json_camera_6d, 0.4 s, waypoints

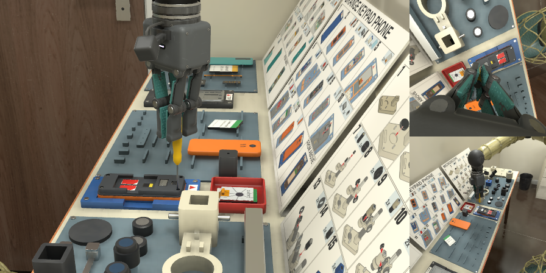R -39 -17 754, -1 92 39, -71 -29 64, 6. Base. Camera 404, 0 -92 -39
{"arm": {"position": [-0.039, -0.017, 0.754], "rotation": [-0.706, 0.270, -0.654, -0.708, -0.288, 0.645], "gripper": 0.006}, "base": [0.000, 0.000, 0.000]}

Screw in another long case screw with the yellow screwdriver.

{"arm": {"position": [-0.039, -0.014, 0.756], "rotation": [-0.652, 0.288, -0.701, -0.758, -0.264, 0.597], "gripper": 0.000}, "base": [0.000, 0.000, 0.000]}
